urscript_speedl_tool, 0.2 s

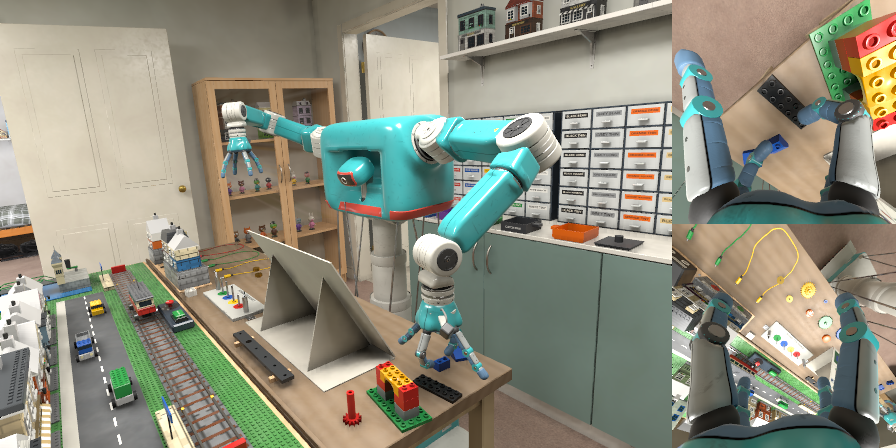R -351 116 1506, 0 100 -1, 57 -1 -82, 126, tips 0 -73 123, 72 0 123, 0 72 123, -72 0 123. L 166 445 722, 0 100 -1, -76 -1 -65, 42, tips 0 27 111, 93 0 111, 0 -28 111, -93 0 111. Base. Camera 1269, -2 22 98, 100 8 0

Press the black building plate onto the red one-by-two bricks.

speedl(in_tool([0.000, 0.000, 0.000, 0.00, 0.00, 0.00]), a=5) # right
rq_move(0) # right
set_thumb([0.000, 0.000, 0.000]) # right
set_index([0.000, 0.000, 0.000]) # right
set_middle([0.000, 0.000, 0.000]) # right
set_ring([0.000, 0.000, 0.000]) # right
speedl(in_tool([-0.010, 0.004, 0.051, 0.00, 0.00, 0.00]), a=5) # left
rq_move(171) # left
set_thumb([0.000, 0.000, 0.000]) # left
set_index([0.000, 0.000, 0.000]) # left
set_middle([0.000, 0.000, 0.000]) # left
set_ring([0.000, 0.000, 0.000]) # left
set_base([0.000, 0.000, 0.00])
